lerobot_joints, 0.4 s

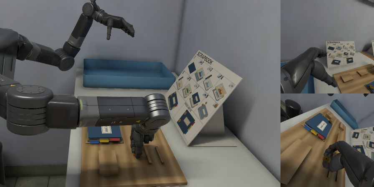R joints 102 51 -97 64 131 -79 -83, 564 -310 27, 1 0 -100, -1 100 0, 17, tips 15 31 124, 24 62 125, 6 64 125, -10 40 59, -21 40 53. L joints 64 42 3 101 76 -87 38, 548 281 292, 21 -72 -66, -96 -3 -28, 96, tips 15 12 123, 21 -106 124, 4 -106 125, -13 -107 122, -28 -104 102. Torso joints 184. Base. Camera 405 -1064 521, 18 92 -36, 98 -16 10
{"right_j1.pos": 101.7, "right_j2.pos": 51.0, "right_j3.pos": -97.0, "right_j4.pos": 64.4, "right_j5.pos": 130.5, "right_j6.pos": -78.8, "right_j7.pos": -82.6, "right_grip.pos": 18, "right_thumb_x.pos": 15.1, "right_thumb_y.pos": 31.1, "right_thumb_z.pos": 123.7, "right_index_x.pos": 23.6, "right_index_y.pos": 62.1, "right_index_z.pos": 124.8, "right_middle_x.pos": 6.4, "right_middle_y.pos": 63.9, "right_middle_z.pos": 124.7, "right_ring_x.pos": -9.9, "right_ring_y.pos": 40.0, "right_ring_z.pos": 59.3, "right_little_x.pos": -21.4, "right_little_y.pos": 40.0, "right_little_z.pos": 53.5, "left_j1.pos": 64.2, "left_j2.pos": 42.3, "left_j3.pos": 2.9, "left_j4.pos": 101.1, "left_j5.pos": 76.1, "left_j6.pos": -87.4, "left_j7.pos": 38.4, "left_grip.pos": 100, "left_thumb_x.pos": 15.0, "left_thumb_y.pos": 12.0, "left_thumb_z.pos": 123.1, "left_index_x.pos": 21.1, "left_index_y.pos": -105.7, "left_index_z.pos": 124.2, "left_middle_x.pos": 4.0, "left_middle_y.pos": -106.2, "left_middle_z.pos": 125.3, "left_ring_x.pos": -12.6, "left_ring_y.pos": -106.9, "left_ring_z.pos": 121.5, "left_little_x.pos": -28.1, "left_little_y.pos": -104.4, "left_little_z.pos": 102.2, "t1.pos": 184.3, "forward.pos": 0.0, "left.pos": 0.0, "turn_left.pos": 0.0}

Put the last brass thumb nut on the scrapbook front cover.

{"right_j1.pos": 103.3, "right_j2.pos": 49.0, "right_j3.pos": -95.8, "right_j4.pos": 61.7, "right_j5.pos": 130.8, "right_j6.pos": -84.9, "right_j7.pos": -85.9, "right_grip.pos": 2, "right_thumb_x.pos": 16.0, "right_thumb_y.pos": 41.9, "right_thumb_z.pos": 120.6, "right_index_x.pos": 22.8, "right_index_y.pos": 57.2, "right_index_z.pos": 123.4, "right_middle_x.pos": 6.2, "right_middle_y.pos": 58.9, "right_middle_z.pos": 123.0, "right_ring_x.pos": -9.9, "right_ring_y.pos": 41.0, "right_ring_z.pos": 57.5, "right_little_x.pos": -21.3, "right_little_y.pos": 40.8, "right_little_z.pos": 51.8, "left_j1.pos": 64.2, "left_j2.pos": 42.3, "left_j3.pos": 2.9, "left_j4.pos": 101.1, "left_j5.pos": 76.1, "left_j6.pos": -87.4, "left_j7.pos": 38.4, "left_grip.pos": 100, "left_thumb_x.pos": 15.0, "left_thumb_y.pos": 11.9, "left_thumb_z.pos": 123.1, "left_index_x.pos": 21.1, "left_index_y.pos": -105.6, "left_index_z.pos": 124.2, "left_middle_x.pos": 4.0, "left_middle_y.pos": -106.2, "left_middle_z.pos": 125.3, "left_ring_x.pos": -12.6, "left_ring_y.pos": -106.9, "left_ring_z.pos": 121.5, "left_little_x.pos": -28.1, "left_little_y.pos": -104.4, "left_little_z.pos": 102.2, "t1.pos": 184.4, "forward.pos": 0.1, "left.pos": 0.0, "turn_left.pos": 0.0}
